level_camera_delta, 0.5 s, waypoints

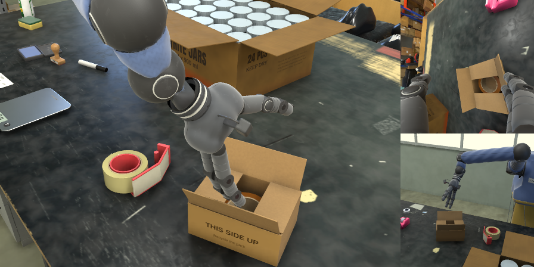R 101 452 606, 60 73 32, -52 67 -53, 152, tips 0 -92 177, 15 90 178, -15 90 178. Camera 705, 0 57 83, 100 0 0

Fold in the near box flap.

R503548508503500497500t500500500i500500500m500500500
